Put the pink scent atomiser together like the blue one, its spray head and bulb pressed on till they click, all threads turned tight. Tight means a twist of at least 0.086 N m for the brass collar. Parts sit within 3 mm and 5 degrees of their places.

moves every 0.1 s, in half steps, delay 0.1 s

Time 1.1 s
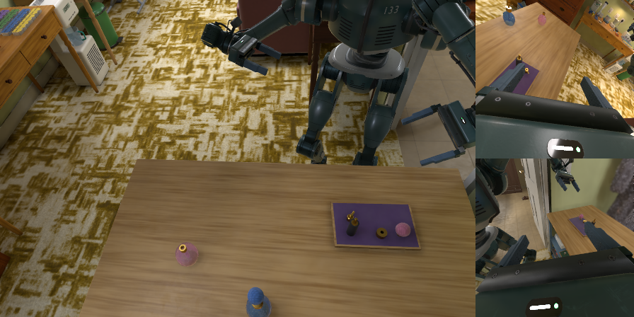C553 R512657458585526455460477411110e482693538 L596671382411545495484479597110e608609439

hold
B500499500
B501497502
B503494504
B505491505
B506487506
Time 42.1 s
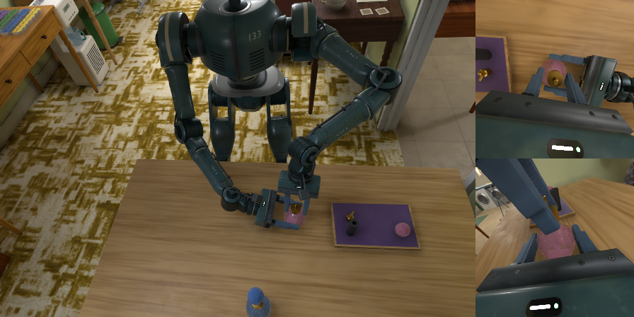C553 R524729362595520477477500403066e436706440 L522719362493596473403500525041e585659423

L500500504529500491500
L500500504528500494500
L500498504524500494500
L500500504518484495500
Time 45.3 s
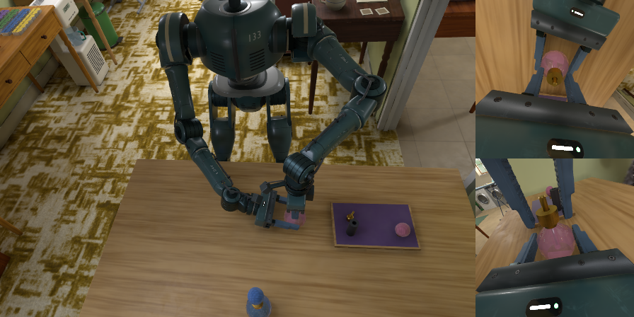C553 R524729362595520477477500403066e436707439 L522719363500600500516500599041e574659417

L500502500500500500496
L501504502500500500483
hold
hold
hold
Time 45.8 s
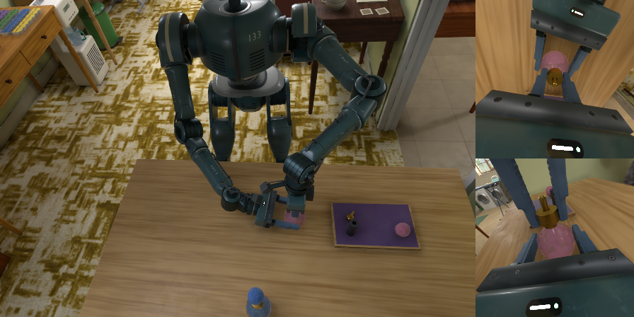C553 R524729362595521477477500403066e436707439 L522719363500600500516500599028e574659417

L501500502500508500500
L501502502500544500500
L501502502500582500500
L500502500500604500500
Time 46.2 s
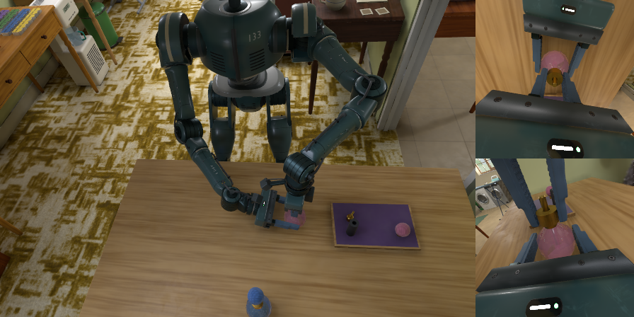C553 R524729362595521477477500403066e436707440 L522719363500600499536501593028e574659417

L500502500500608500500e501498502
L500502500500608500500
L501502502498608501500
L500502500498608501500e503496501
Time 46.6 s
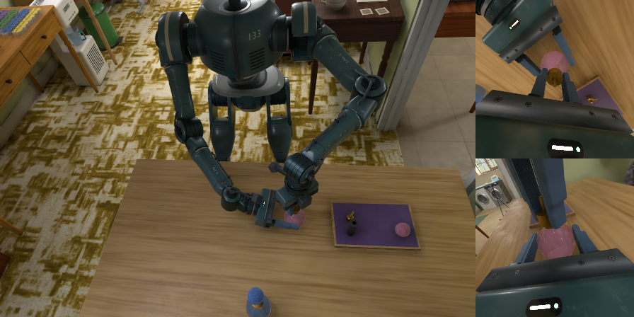C553 R524729362595521477477500403066e436706440 L522719363500600500594500533028e574659417

L500502500500608500500
L500502500499608498500
L500502500498610501500
L501502502498608501500e503500501
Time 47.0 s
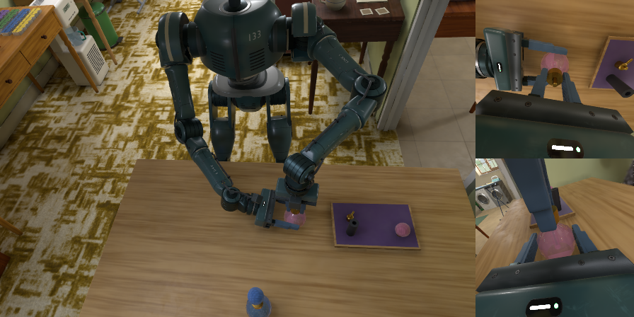C553 R524729362595520477476500403066e436706440 L522719363500600500590500457028e574659417

L500502500500606500500
L500502500499608498500
L500502500497608499500e499498498
L500502500498608501500
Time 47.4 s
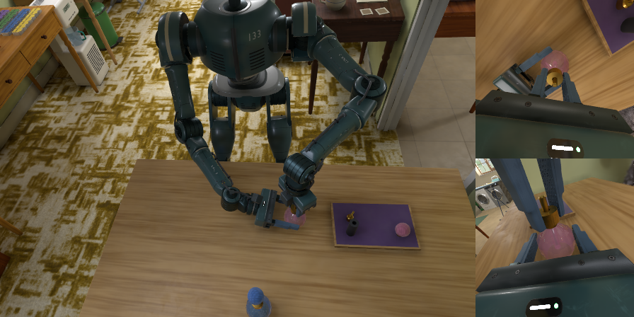C553 R524729362595520477476500403066e436706440 L522719363500600500543500410028e574659417

L501502502500608500500
L500502500500608500500e500494500
L500502500497608499500
L501502502497608499500
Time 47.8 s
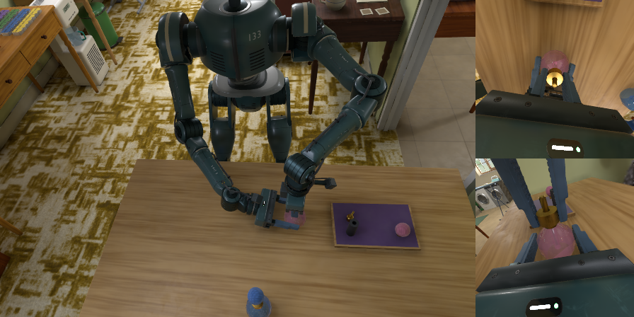C553 R524729362595521477476500403066e436706440 L522719363500600500467500406028e574658417

L501502502498608501500
L500502500500608500500
L500502500499608498500e497496499
L500502500497608499500
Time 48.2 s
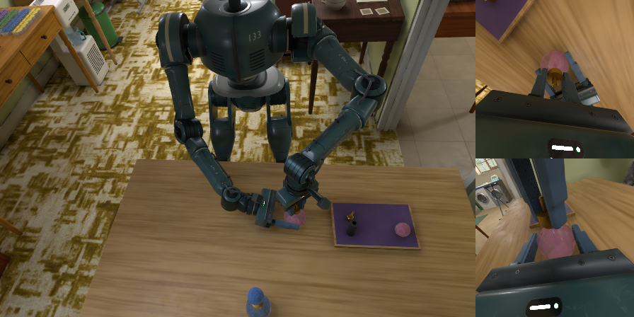C553 R524729362595521477477500403066e436707439 L522719363500600500410500456028e574659417

L501502502498608501500
L501502502500608500500
L501502502500602500510e499496498
L501502502500564500508
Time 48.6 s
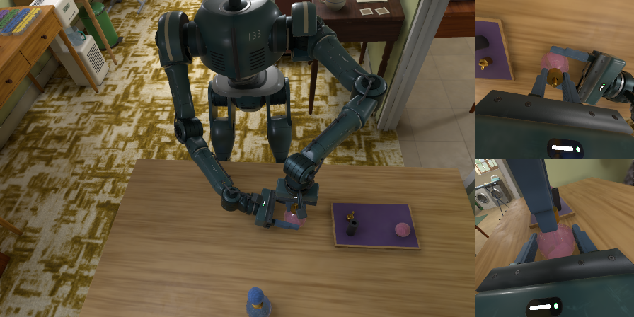C553 R524729362595521477477500403066e436706440 L522719363500600499405500531028e574658417

L500500500500526500500
hold
L499500498500492500500
L500500500500454500500
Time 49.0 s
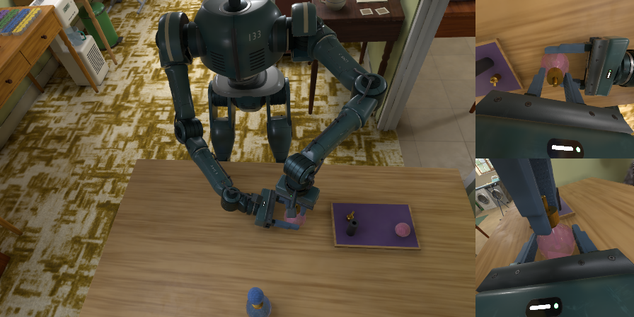C553 R524729362595521477477500403066e436706439 L522720363500600500412500548036e574658417

L500500500500414500500
L500500500500392500500
L500500500501390502500e499498498
L500500500501388502500
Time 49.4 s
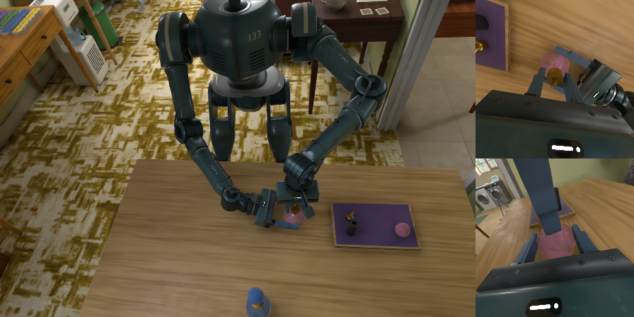C553 R524729362595521477477500403066e436706439 L522720363500600500402500481036e574658417

L500498500500388500500
L498500501502388499500e497502499
L500500500503390501500
L500500500501390502500e499498498
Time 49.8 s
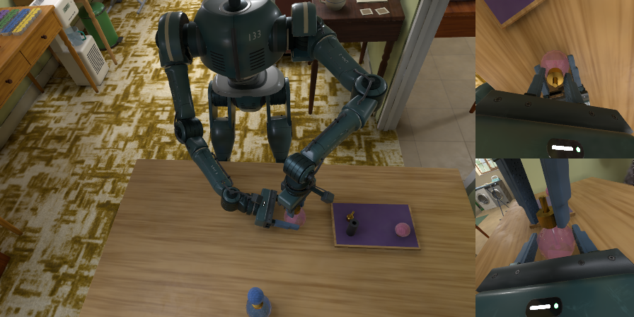C553 R524729362595521477477500403066e436706439 L522720363500600500438500421036e574658417

L502500499500390500500
L500500500502388499500
L500502500503388501500e496500497
L500500500501388502500
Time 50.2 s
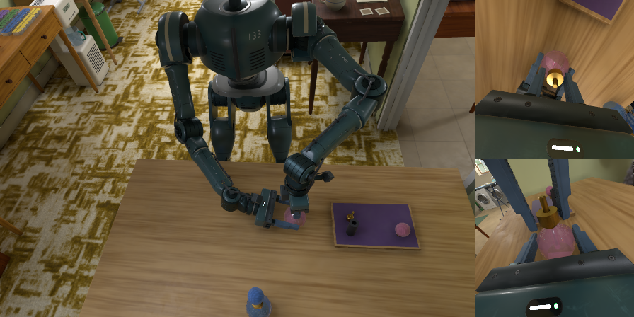C553 R524729362595521477477500403066e436706439 L522720363500600500523500403036e574659417

L500498500500388500500
L500500500502388499500
L500500500502390499500e496496497
L500500500501388502500
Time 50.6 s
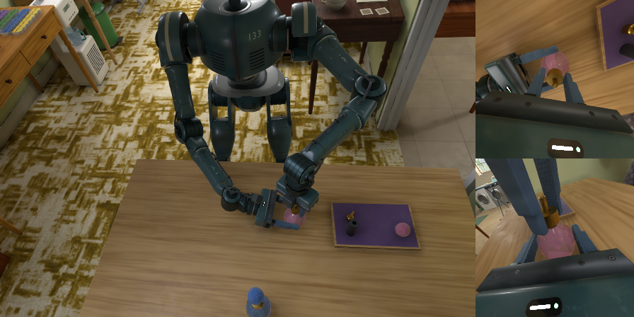C553 R524729362595521477477500403066e436706440 L522720363500600500586500449036e574659417

L500500500501388502500
L500500500501388502500
L500500500502388499500e496498497
L500500500502388499500
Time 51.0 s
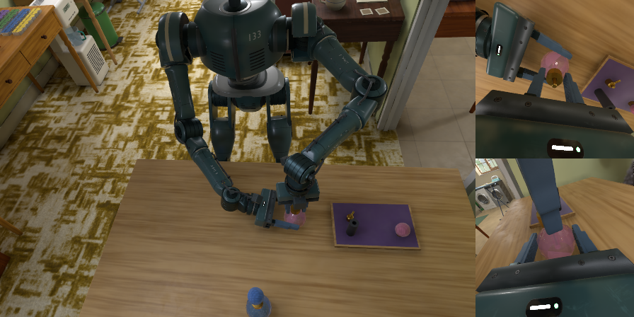C553 R524729362595521477477500403066e436706439 L522720363500600500596500527036e574659417

L500500500500388500500
L500500500501386502500
L500500500501388502500e499496498
L500500500502388499500
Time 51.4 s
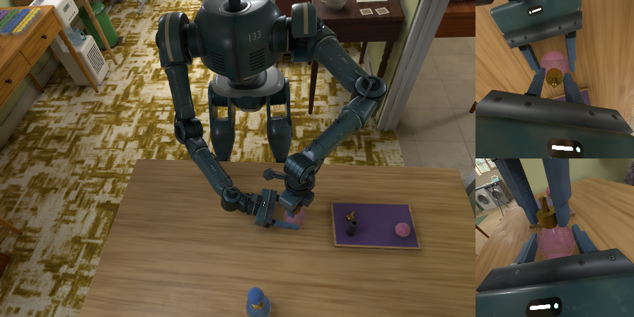C553 R524729362595521477477500403066e436706439 L522720363499600500555501583036e574660417

L500500500502390499500
L500500500501388502500
L500500500500396500500
L500500500500432500500
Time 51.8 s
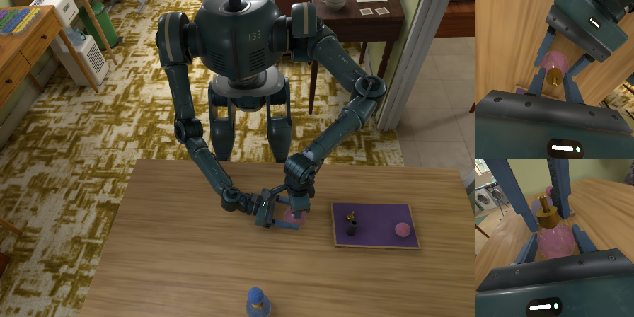C553 R524729362595521477477500403066e436706439 L522720363500600500471500596036e574660417

L498500501500472500500
L500500500e499490498
L500500500500500500488e500494500
L500500500e500500500
